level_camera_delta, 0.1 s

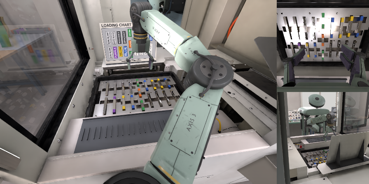R 8 297 549, -1 100 0, 99 1 13, 103. Base. Head -8 41. Camera 543, 0 66 75, 100 0 0

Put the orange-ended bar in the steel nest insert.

R500487501500500500517 B500500500
